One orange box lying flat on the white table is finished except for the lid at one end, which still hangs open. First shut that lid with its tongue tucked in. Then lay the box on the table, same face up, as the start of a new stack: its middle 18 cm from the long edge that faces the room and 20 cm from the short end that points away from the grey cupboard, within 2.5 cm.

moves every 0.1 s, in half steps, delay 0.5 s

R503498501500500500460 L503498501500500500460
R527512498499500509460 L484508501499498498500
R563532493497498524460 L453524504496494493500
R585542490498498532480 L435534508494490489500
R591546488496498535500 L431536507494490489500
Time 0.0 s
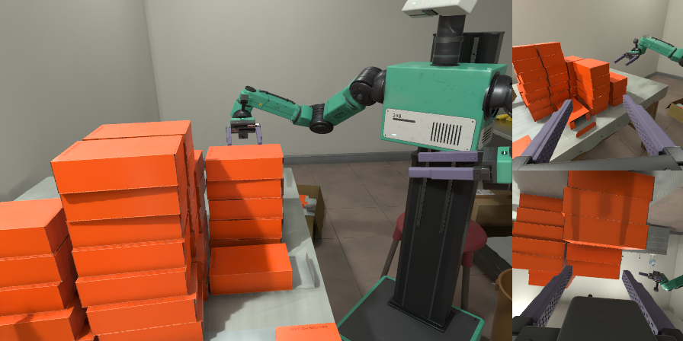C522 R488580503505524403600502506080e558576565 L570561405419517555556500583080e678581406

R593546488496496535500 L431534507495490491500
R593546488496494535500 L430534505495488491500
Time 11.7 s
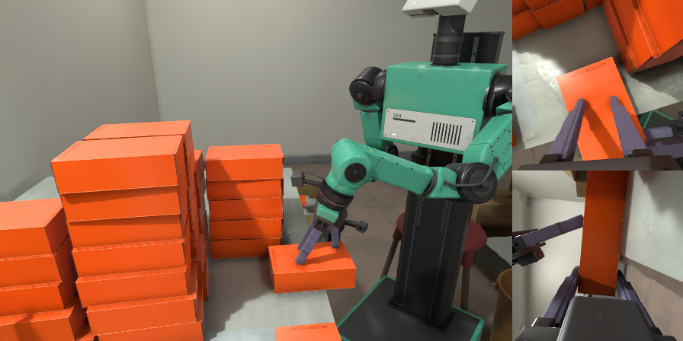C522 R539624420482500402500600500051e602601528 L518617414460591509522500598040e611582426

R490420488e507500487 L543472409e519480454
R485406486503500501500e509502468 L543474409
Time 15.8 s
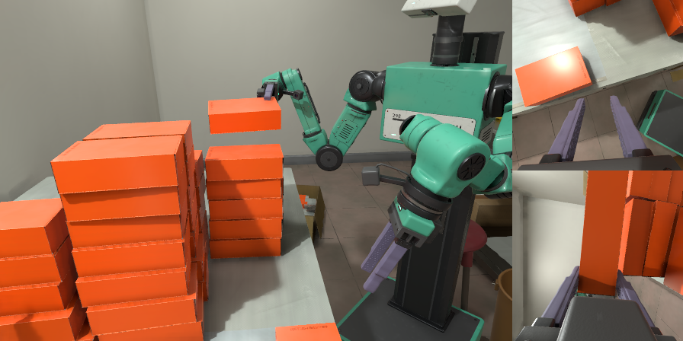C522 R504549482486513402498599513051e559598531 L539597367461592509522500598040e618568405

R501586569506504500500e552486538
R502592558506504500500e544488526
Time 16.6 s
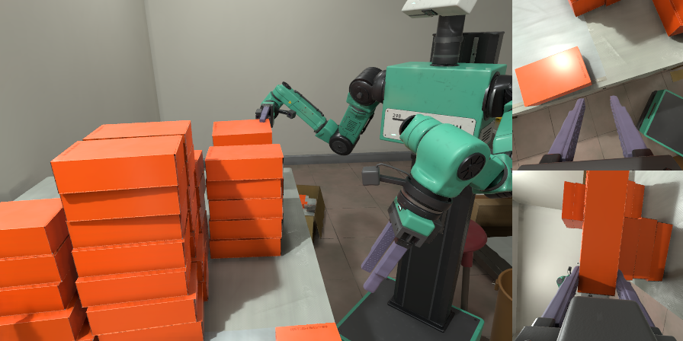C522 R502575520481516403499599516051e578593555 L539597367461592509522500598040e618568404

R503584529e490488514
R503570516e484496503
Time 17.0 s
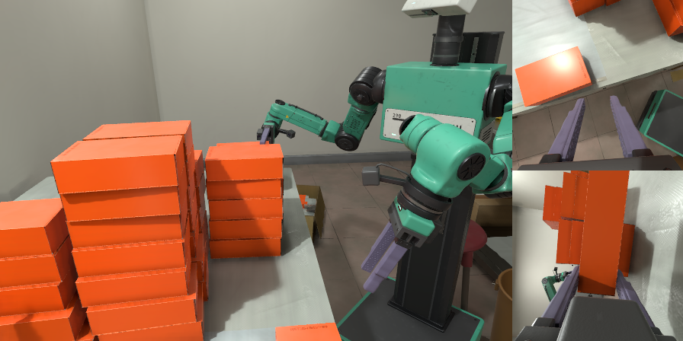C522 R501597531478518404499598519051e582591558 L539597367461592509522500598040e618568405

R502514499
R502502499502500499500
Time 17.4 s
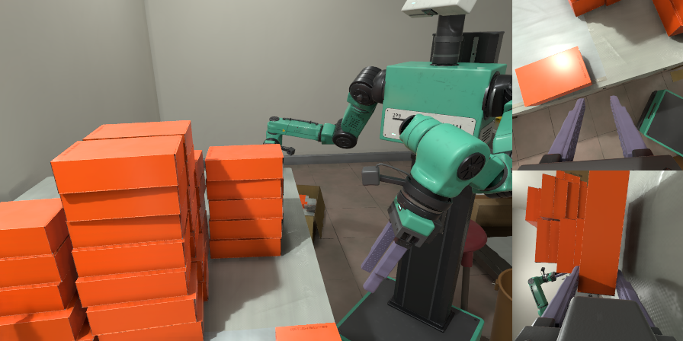C522 R502616538477520405499598521051e580589560 L539597367461592509522500598040e618568405

R502500499502500499513
hold
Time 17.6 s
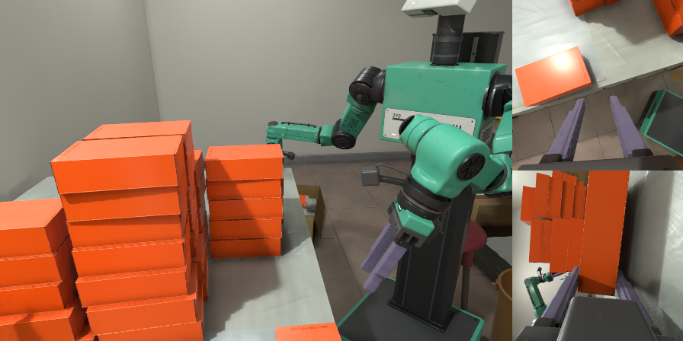C522 R502620538476520405499598521051e579590559 L539597367461592509522500598040e618568405

R502498499
hold
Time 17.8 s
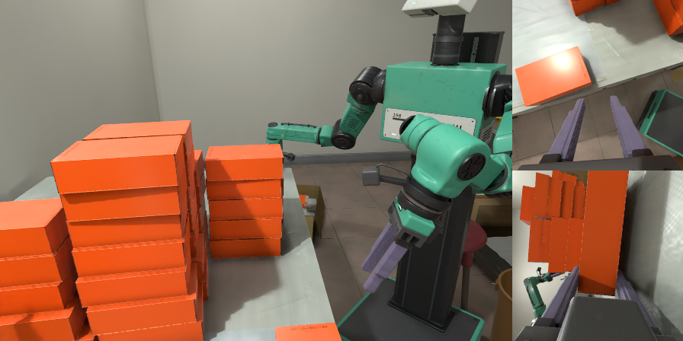C522 R502620538476520405499598521051e579590559 L539597367461592509522500598040e618568405

R500502500501500497500
R497500499508502491500
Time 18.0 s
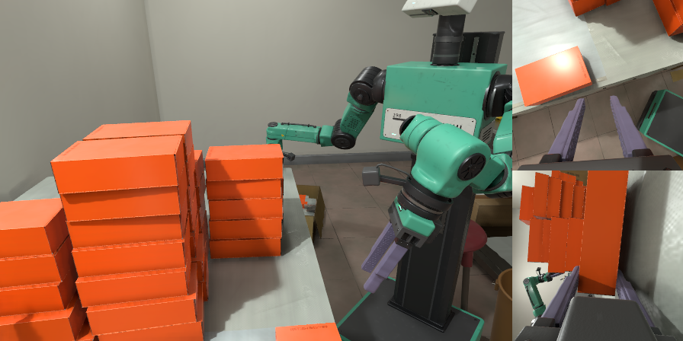C522 R502620538476520405499598521051e579590559 L539597367461592509522500598040e618568405

R497498497514504485500
R497498499521502487500
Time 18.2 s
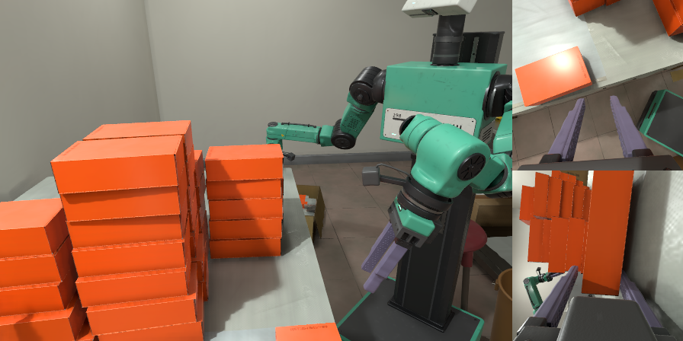C522 R502620538477521405499598521063e579590559 L539597367461592509522500598040e618568405

R501500504526500490500
R505500509525500492500
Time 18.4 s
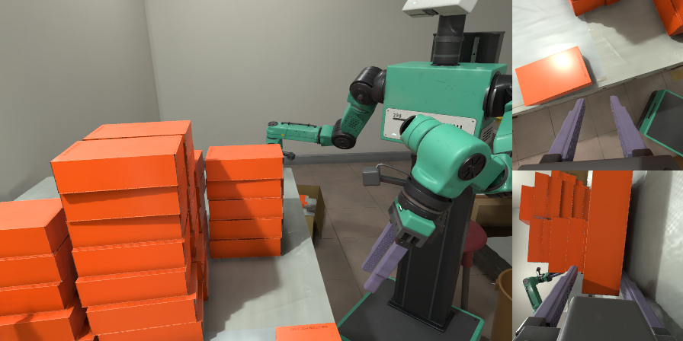C522 R502620538477521405500598522063e579590559 L539597367461592509522500598040e618568405

R507498515518500496500
R509498520510500499500
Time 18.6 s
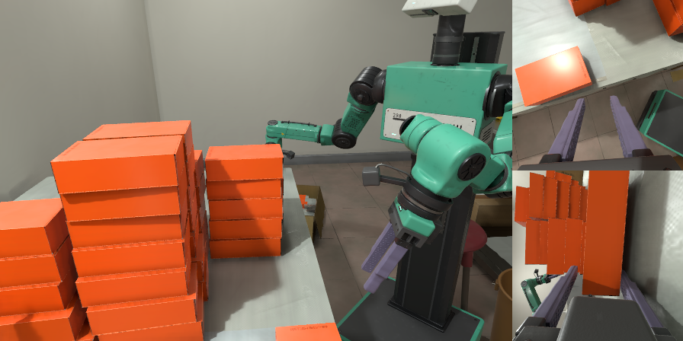C522 R501620538477526406504597525064e579590560 L539597367461592509522500598040e618568405

R509498522
R510498524
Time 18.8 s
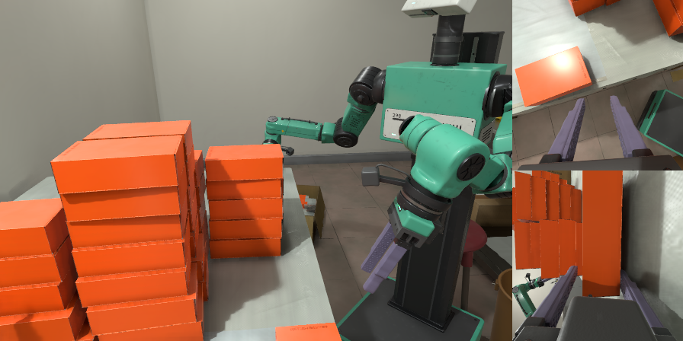C522 R501620538478535409509594534064e581589561 L539597367461592509522500598040e618568405

R508496527
R510484532504500499500
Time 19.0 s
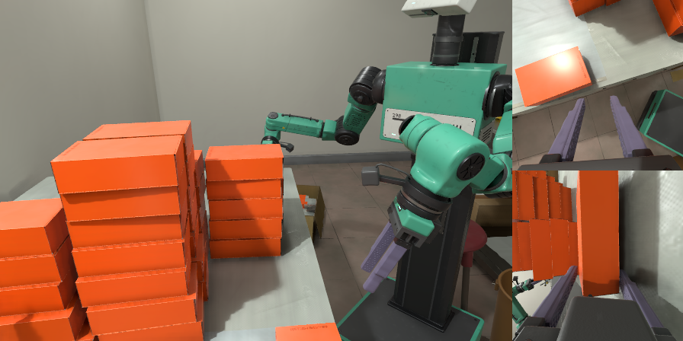C522 R501621539479544413511590542064e582587562 L539597367461592509522500598040e618568405

R514468538510500497500
R515444539516500497500
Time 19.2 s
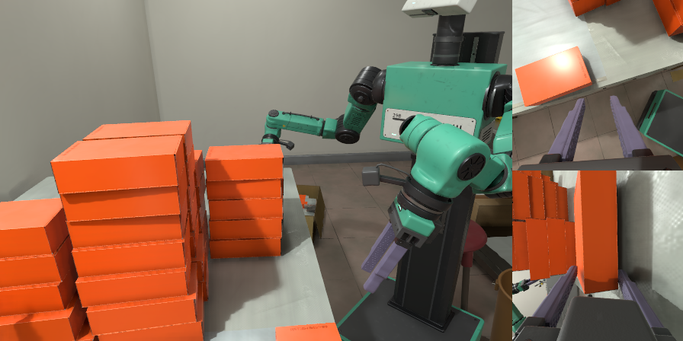C522 R502621541479546414512589545064e583586563 L539597367461592509522500598040e618568405

R515424539522500495500
R513416540523500493500
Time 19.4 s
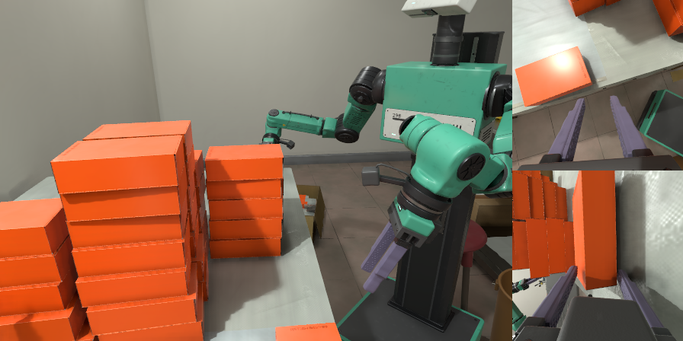C522 R502621544479546414512589545064e583586564 L539597367461592509522500598040e618568405

R511420536521498493500
R509450520511498496500
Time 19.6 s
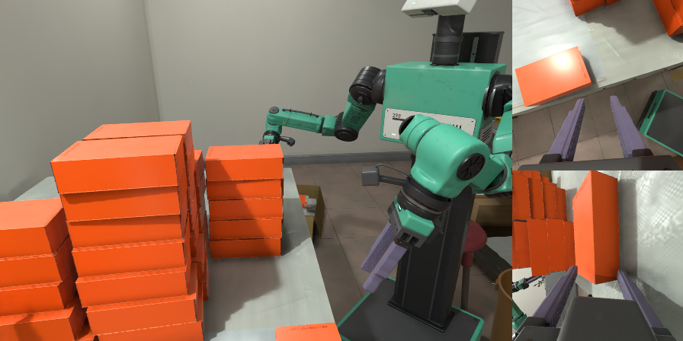C522 R503618548479548415512587547064e582584565 L539597367461592509522500598040e618568405

hold
hold
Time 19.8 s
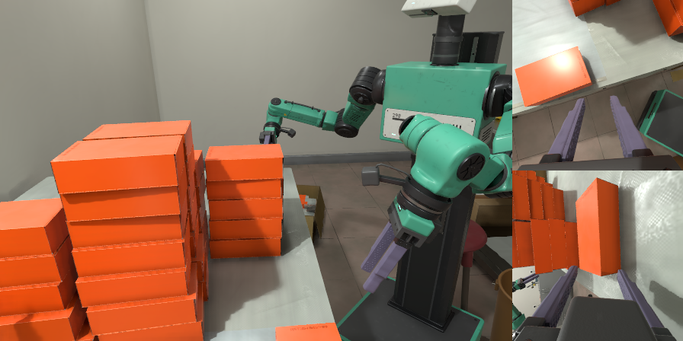C522 R505611553479555419513584553064e584582568 L539597367461592509522500598040e618568405

hold
R503498501
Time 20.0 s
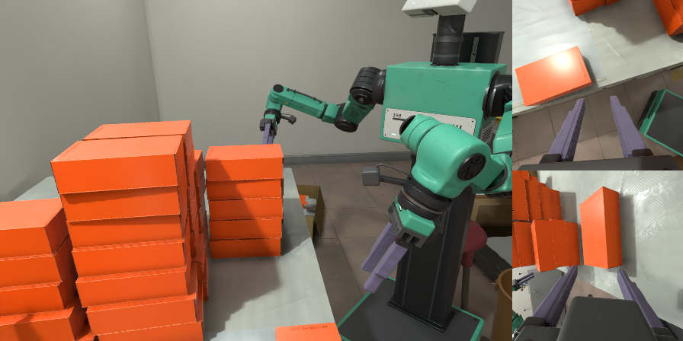C522 R505604556480561423515579559064e584577571 L539597367461592509522500598040e618568405

hold
hold
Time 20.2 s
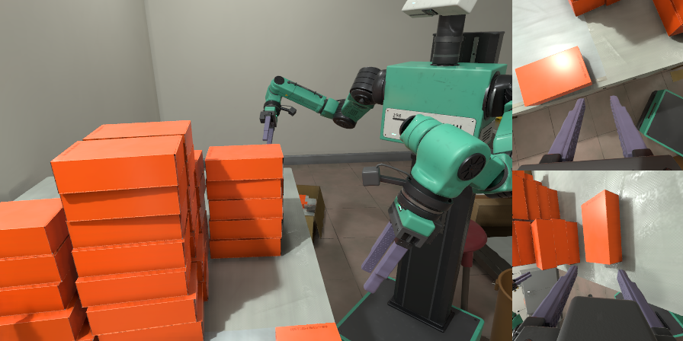C522 R506598559482565426516576563064e584575573 L539597367461592509522500598040e618568405

hold
hold
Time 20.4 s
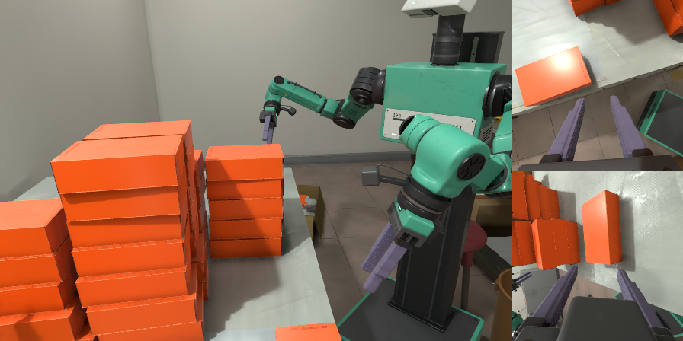C522 R506598559482565426516576563064e583575573 L539597367461592509522500598040e618568405

hold
hold
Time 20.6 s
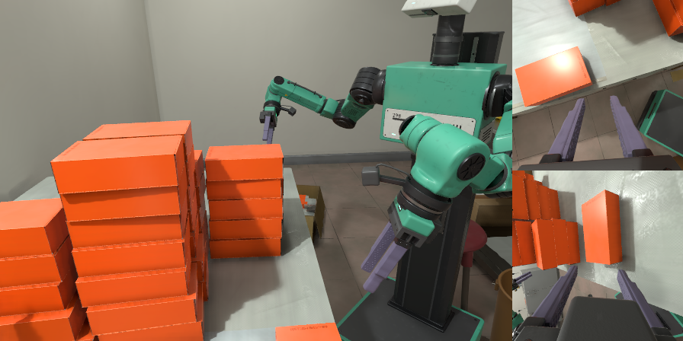C522 R506598559482565426516576563064e583575573 L539597367461592509522500598040e618568405

hold
hold
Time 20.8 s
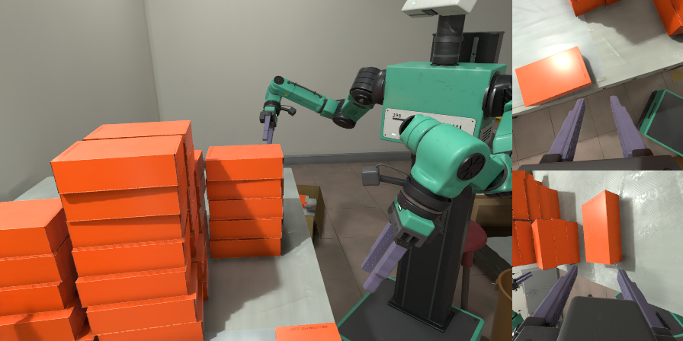C522 R506598559482565426516576563064e583575573 L539597367461592509522500598040e618568405

hold
hold
